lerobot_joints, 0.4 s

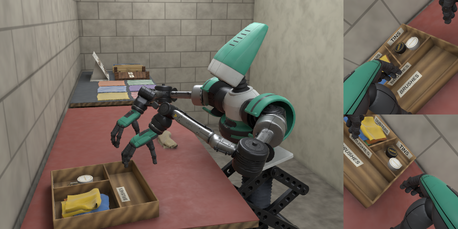R joints 96 49 -72 114 61 -78 50, 560 -107 124, 1 1 -100, 97 24 1, 90, tips 15 -6 124, 21 99 125, 4 99 125, -13 100 122, -27 97 106. L joints 91 46 -67 112 59 -82 48, 562 105 124, 0 0 -100, -97 24 0, 90, tips 15 5 125, 21 -100 126, 4 -99 126, -13 -100 122, -28 -100 105. Torso joints 157. Base. Camera 856 1234 641, -33 -90 -28, -94 35 0
{"right_j1.pos": 96.1, "right_j2.pos": 48.8, "right_j3.pos": -72.2, "right_j4.pos": 113.5, "right_j5.pos": 61.4, "right_j6.pos": -78.0, "right_j7.pos": 49.8, "right_grip.pos": 94, "right_thumb_x.pos": 14.6, "right_thumb_y.pos": -5.8, "right_thumb_z.pos": 124.3, "right_index_x.pos": 21.1, "right_index_y.pos": 99.2, "right_index_z.pos": 125.5, "right_middle_x.pos": 3.7, "right_middle_y.pos": 98.9, "right_middle_z.pos": 125.4, "right_ring_x.pos": -12.6, "right_ring_y.pos": 99.7, "right_ring_z.pos": 121.9, "right_little_x.pos": -27.3, "right_little_y.pos": 97.4, "right_little_z.pos": 105.9, "left_j1.pos": 91.4, "left_j2.pos": 46.4, "left_j3.pos": -66.6, "left_j4.pos": 112.4, "left_j5.pos": 59.3, "left_j6.pos": -81.6, "left_j7.pos": 48.1, "left_grip.pos": 93, "left_thumb_x.pos": 15.1, "left_thumb_y.pos": 5.5, "left_thumb_z.pos": 124.6, "left_index_x.pos": 21.4, "left_index_y.pos": -99.6, "left_index_z.pos": 125.7, "left_middle_x.pos": 3.8, "left_middle_y.pos": -98.8, "left_middle_z.pos": 125.7, "left_ring_x.pos": -12.5, "left_ring_y.pos": -99.7, "left_ring_z.pos": 122.0, "left_little_x.pos": -27.8, "left_little_y.pos": -99.7, "left_little_z.pos": 104.8, "t1.pos": 156.8, "forward.pos": 0.0, "left.pos": 0.0, "turn_left.pos": 0.0}

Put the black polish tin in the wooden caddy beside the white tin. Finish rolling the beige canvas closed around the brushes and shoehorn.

{"right_j1.pos": 96.1, "right_j2.pos": 49.0, "right_j3.pos": -72.1, "right_j4.pos": 113.8, "right_j5.pos": 61.4, "right_j6.pos": -77.9, "right_j7.pos": 49.9, "right_grip.pos": 93, "right_thumb_x.pos": 14.7, "right_thumb_y.pos": -5.8, "right_thumb_z.pos": 124.3, "right_index_x.pos": 21.1, "right_index_y.pos": 99.2, "right_index_z.pos": 125.5, "right_middle_x.pos": 3.7, "right_middle_y.pos": 99.1, "right_middle_z.pos": 125.4, "right_ring_x.pos": -12.6, "right_ring_y.pos": 99.9, "right_ring_z.pos": 121.9, "right_little_x.pos": -27.9, "right_little_y.pos": 99.5, "right_little_z.pos": 104.9, "left_j1.pos": 91.5, "left_j2.pos": 46.4, "left_j3.pos": -66.6, "left_j4.pos": 112.6, "left_j5.pos": 59.2, "left_j6.pos": -81.8, "left_j7.pos": 48.3, "left_grip.pos": 93, "left_thumb_x.pos": 15.1, "left_thumb_y.pos": 5.5, "left_thumb_z.pos": 124.6, "left_index_x.pos": 21.3, "left_index_y.pos": -99.6, "left_index_z.pos": 125.7, "left_middle_x.pos": 3.8, "left_middle_y.pos": -98.5, "left_middle_z.pos": 125.7, "left_ring_x.pos": -12.5, "left_ring_y.pos": -99.9, "left_ring_z.pos": 122.0, "left_little_x.pos": -28.0, "left_little_y.pos": -99.5, "left_little_z.pos": 105.1, "t1.pos": 156.8, "forward.pos": -47.8, "left.pos": -61.1, "turn_left.pos": -2.1}
